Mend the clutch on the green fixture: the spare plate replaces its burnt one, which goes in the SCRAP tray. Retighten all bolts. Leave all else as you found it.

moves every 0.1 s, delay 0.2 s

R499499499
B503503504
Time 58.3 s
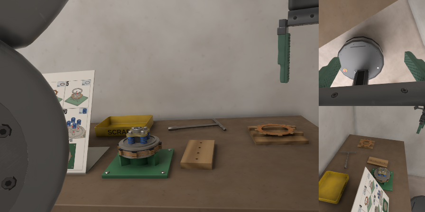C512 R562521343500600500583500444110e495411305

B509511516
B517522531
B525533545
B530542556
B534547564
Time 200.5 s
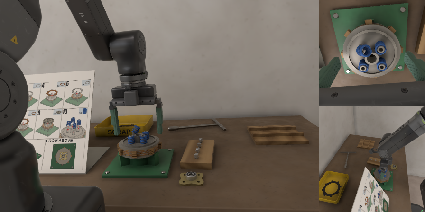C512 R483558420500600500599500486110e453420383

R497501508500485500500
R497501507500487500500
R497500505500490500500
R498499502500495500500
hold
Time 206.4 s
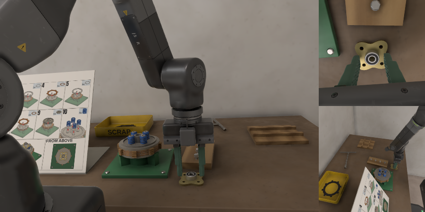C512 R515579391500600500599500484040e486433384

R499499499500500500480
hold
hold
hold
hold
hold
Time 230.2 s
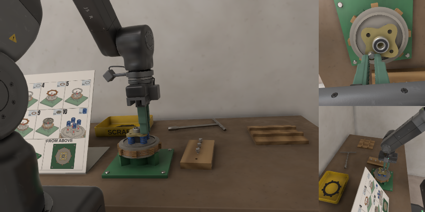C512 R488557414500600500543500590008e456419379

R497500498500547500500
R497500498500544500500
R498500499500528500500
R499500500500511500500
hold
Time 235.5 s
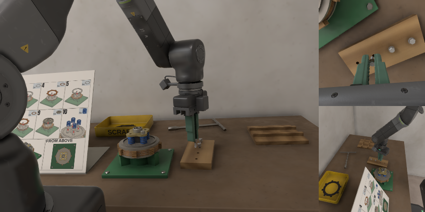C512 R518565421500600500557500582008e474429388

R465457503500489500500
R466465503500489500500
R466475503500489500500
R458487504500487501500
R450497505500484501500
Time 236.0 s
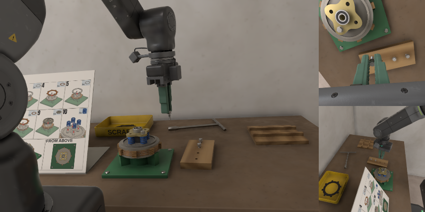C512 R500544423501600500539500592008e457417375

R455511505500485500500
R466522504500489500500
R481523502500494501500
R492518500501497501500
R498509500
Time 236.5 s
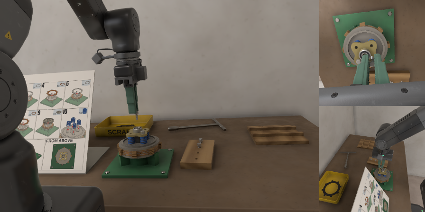C512 R478548425501600499516500599008e448417378

R500502499
hold
hold
hold
hold
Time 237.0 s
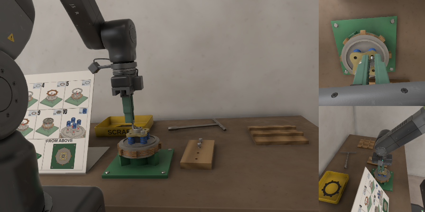C512 R478552425500600500514500599008e449417379

R500500499
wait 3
R500501499
R500503500
R499504500499500500500
R499503499
hold
R500500499
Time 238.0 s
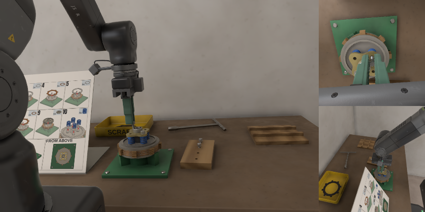C512 R478553425500600499514501599008e449418381

hold
hold
R500502499
R500504499
R500506499
R500506499
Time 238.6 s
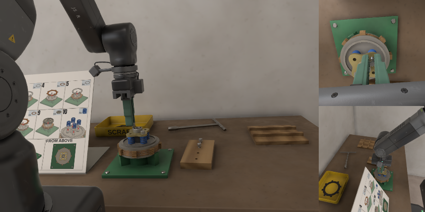C512 R478555425500600499514501599008e450419382

hold
hold
R500500500500519499500
R501500501500539499500
R501500502500551500500
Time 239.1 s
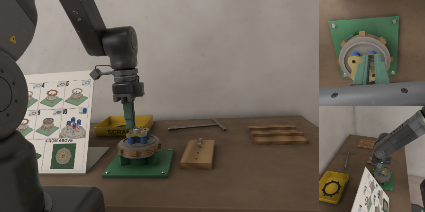C512 R478556425500600499533500594008e450420383

R502500502501556500500
R503500501501557500500
R503500501500554500510
R502500500500534500506
R501500499501512499500
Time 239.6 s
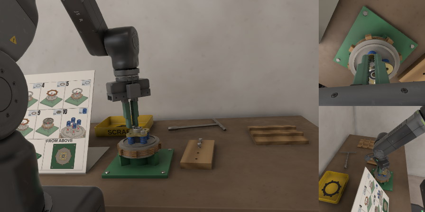C512 R479556426500600499595500530008e451420384

R500500499
R500500499500500500500
hold
R499500499500496500500
R498501499500476500500
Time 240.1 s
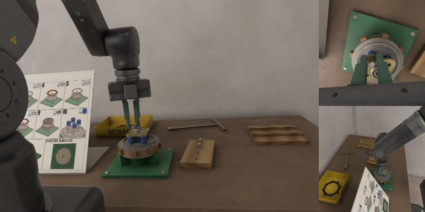C512 R479556426500600500598500520014e451420384

R497503498500460500500
R498502498500470500500
R499500499500489500500
hold
hold
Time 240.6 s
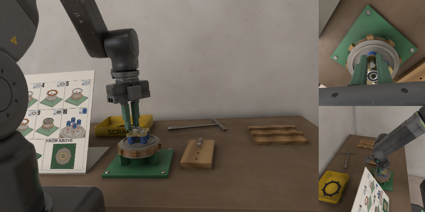C512 R479557426500600499581500558014e451421385

R496499499
R494499498501500500500
R498500493
R503500489
R507500492
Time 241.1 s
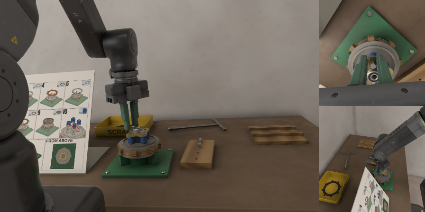C512 R478557425501600501581499558015e450420384

R507499499
R501499508
R496500512
R492500508
R492499499
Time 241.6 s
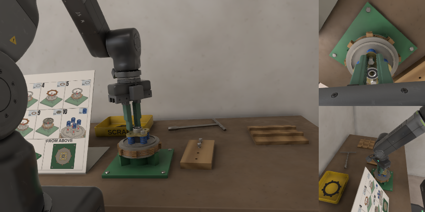C512 R479557426500600499581501558015e451421385

R498499490
R504499486
R507499490499500500500
R508500499
R502500509
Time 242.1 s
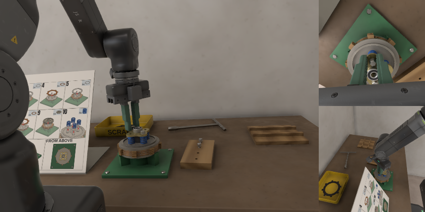C512 R480557424500600501581499558014e451420384

R496500512
R492500507
R492499499
R498499490
R504499486
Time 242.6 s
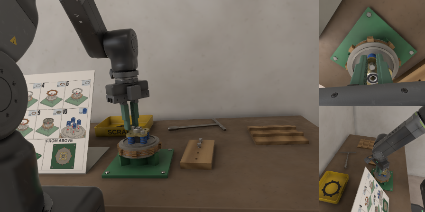C512 R478557427500600500581500558015e450421385

R508500490
R507500499
R501500509
R496500512
R493499507
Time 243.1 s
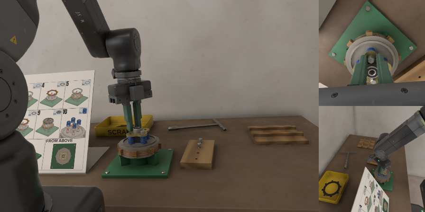C512 R480558425500600499581500558015e451421385

R492499499
R498499490
R504500487
R507500491
R507500499
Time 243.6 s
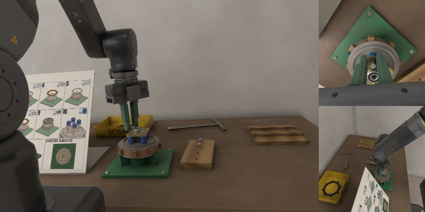C512 R479558424501600501581499558014e451420384

R502500509
R496500512
R492499508
R492499499
R498499490
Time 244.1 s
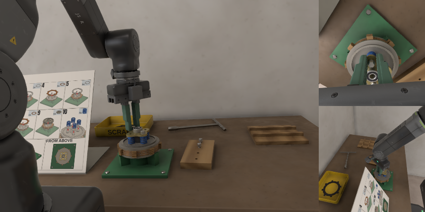C512 R478558427500600500581500558014e450421385

R504499486
R508500490
R507500499
R501500509
R496500512
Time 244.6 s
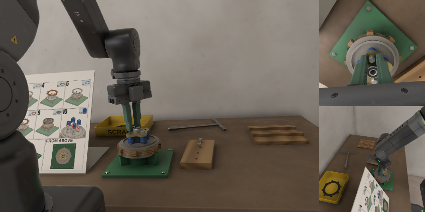C512 R480558424500600500581500558015e452420384

R492499508
R492499499
R498500490
R504500486
R503500492
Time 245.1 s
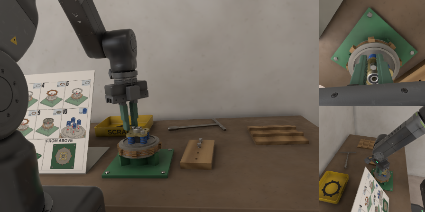C512 R478558426501600501581499558015e450420385

R499499501
R498499504
R499500502
hold
hold
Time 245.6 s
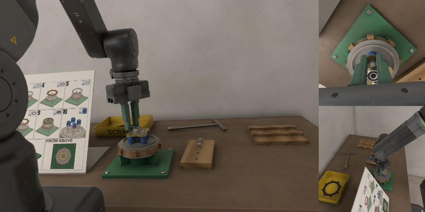C512 R479558426500600500581500558014e451421385

R496499500
R493499500
R498499494
R504499487
R508499490
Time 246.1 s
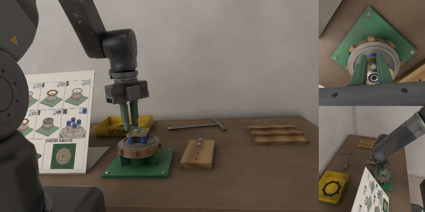C512 R478558426501600501581499558015e450420384

R507500499
R501500509
R495500513
R491499509
R492499500501500500500
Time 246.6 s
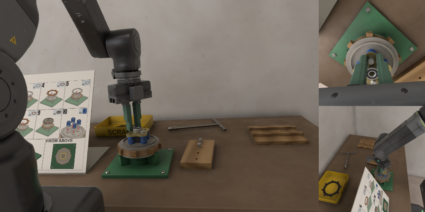C512 R479558426500600499581501558015e451421385

R499499489
R506499485
R509500488
R508500499
R501500509
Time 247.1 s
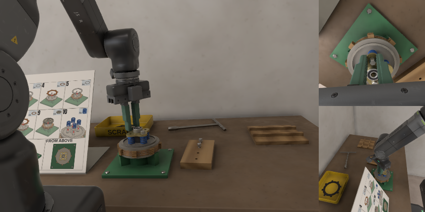C512 R480558424500600501581500558014e451420384

R495500513
R492499509
R492499500
R498499489
R506499485
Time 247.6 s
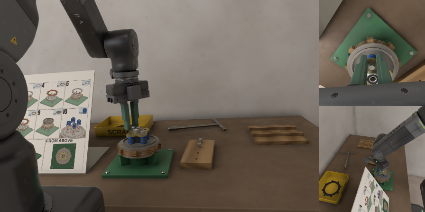C512 R477558427500600500581500558015e450421385

R509500488
R508500499
R501500509
R495500514
R492499509
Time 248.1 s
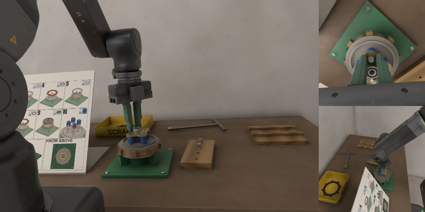C512 R480558425499600499581501558015e452421385

R492499499
R498500489
R506500485
R509500488
R507499499
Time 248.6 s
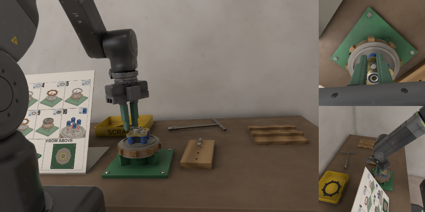C512 R479558425500600501581500559015e451420384

R501500509
R495500514
R491499509
R492499500
R499500489
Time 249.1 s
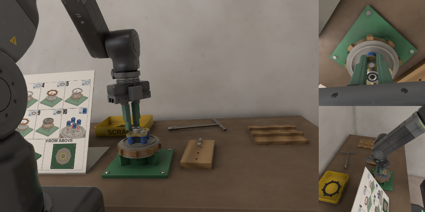C512 R478558427500600500581501558014e450421386

R506500485
R509500488
R508499499
R501500509
R495500514
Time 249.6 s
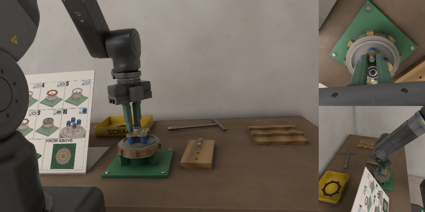C512 R480558424500600500581500558015e452420384

R492499509
R492499499
R498500489
R505500486
R504500491
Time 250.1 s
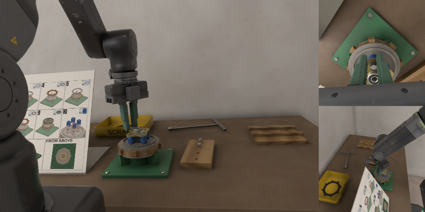C512 R478558426500600501581499559015e450420385

R500499501
R498499504
R499500502
hold
hold
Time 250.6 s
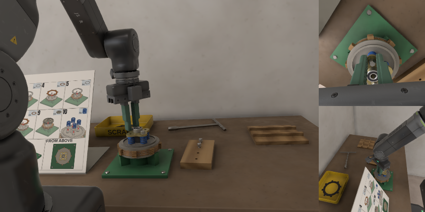C512 R479558426500600500581500558014e451421385

R495499500
R493499500
R498499494
R504500487
R508500490
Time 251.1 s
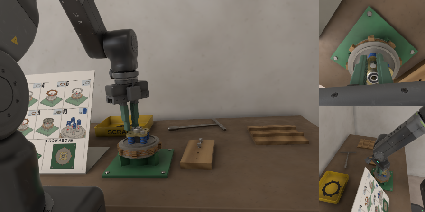C512 R478558425500600501581499559015e450420385

R508500499
R501500509
R496500513
R495499508
R498499500
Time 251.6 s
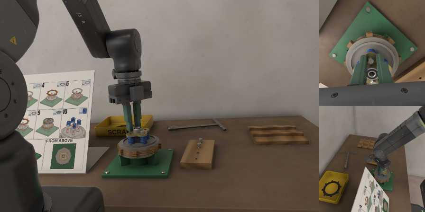C512 R479558426500600499581501558015e451421386

hold
R500499497
hold
hold
R499499499500479500500
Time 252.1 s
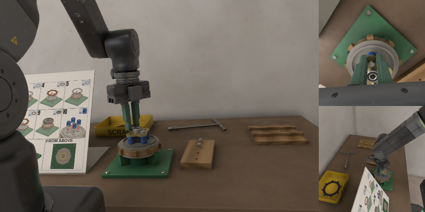C512 R479558426500600500581500558014e451421385

R498498498500457500500
R497498496500449499500
R498499496500452500486
R499499497500470500500
hold
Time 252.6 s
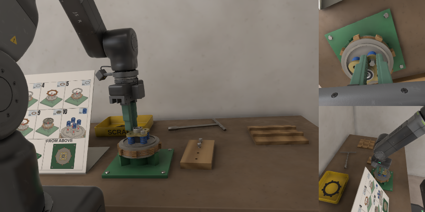C512 R478557425500600500526500597014e450420384

hold
R499500499500500500500
hold
R499500499500503500500
R500500500500519500500
R500500501500536500500
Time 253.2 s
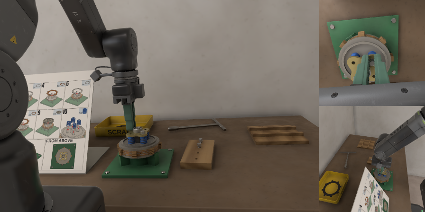C512 R478557425500600500517500598008e450420384

R501500501500544500500
R501500501500546500500
R502500501501547500500
R502500501501544500500
R501500500500528500500
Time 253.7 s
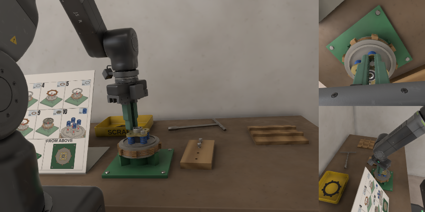C512 R479557426500600500576500565008e451420384

R500500500500511500500
hold
hold
R500500499500501500510
R500500499500500500507
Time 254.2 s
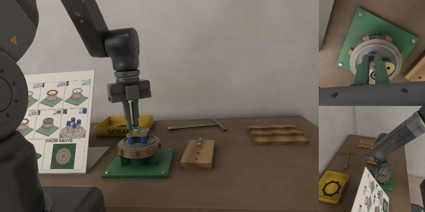C512 R479557426500600500593500536008e451421385

hold
hold
R500494500
R501487500501501500500
R509480499501502500504
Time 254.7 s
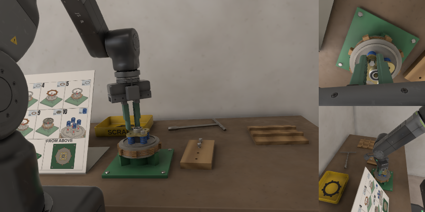C512 R479556426500600500593500536015e451420384

R522475499500504500500
R536479499500506500500
R548489500500508500500
R553503500500509500500
R552515500500509499500
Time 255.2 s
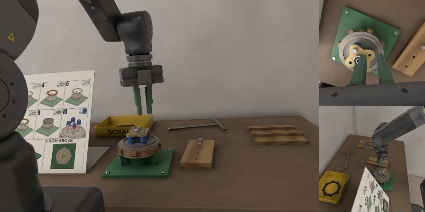C512 R494547427500600500596500527019e456418379

R547526500499508499500
R541535500500507500500
R535539500500506500500
R530537499500505499500
R523530499500504499500
